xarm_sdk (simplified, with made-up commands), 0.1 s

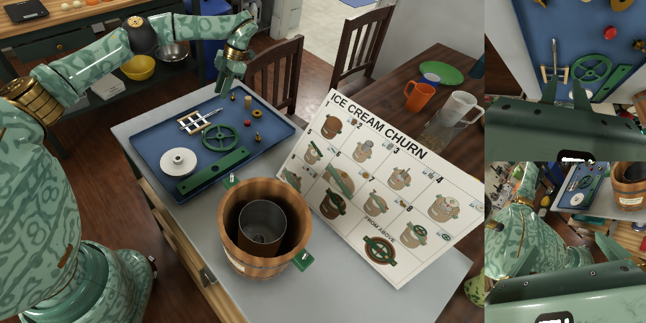R 355 -191 347, -15 82 -55, 93 -8 -37, 110. L 474 541 116, -28 -30 -91, 61 -79 7, 28. Base. Camera 607 -191 686, -4 62 -78, 99 11 4
right.set_servo_cartesian([354.9, -190.5, 347.3, -146.4, -48.4, 59.0])
right.set_gripper_position(850)
left.set_servo_cartesian([473.6, 541.2, 116.3, 175.7, 23.8, 36.2])
left.set_gripper_position(217)
base.move(0.0, 0.0, 0.0)

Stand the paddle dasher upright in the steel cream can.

right.set_servo_cartesian([355.3, -190.6, 347.2, -146.4, -48.4, 59.0])
left.set_servo_cartesian([463.1, 570.1, 80.7, 180.5, 26.8, 45.1])
